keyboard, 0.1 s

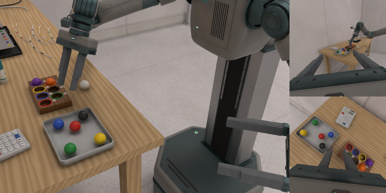R -250 508 808, -27 89 -36, -86 -5 51, 43. L 184 436 457, -94 7 34, 33 -8 94, 128. Camera 608, 1 57 82, 100 -1 0

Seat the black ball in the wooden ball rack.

R> d13 f5 s15 q1
